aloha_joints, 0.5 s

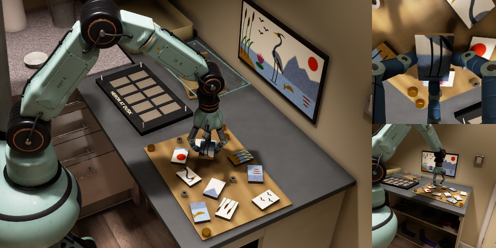R joints 11 25 100 1 48 -134, 481 -95 76, 0 0 -100, -53 85 0, 46, tips 0 -33 147, 28 17 146, -24 14 146. Torso joints 286. Base. Camera -23 -1192 1171, 28 71 -64, 93 -37 0
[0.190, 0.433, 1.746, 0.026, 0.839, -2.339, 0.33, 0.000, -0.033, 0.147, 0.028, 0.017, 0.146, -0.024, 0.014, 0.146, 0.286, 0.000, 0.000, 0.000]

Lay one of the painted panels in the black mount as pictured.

[0.023, 0.362, 1.865, -0.020, 0.811, -1.310, 0.22, 0.000, -0.025, 0.144, 0.021, 0.008, 0.143, -0.020, 0.011, 0.144, 0.286, 0.000, 0.000, 0.000]
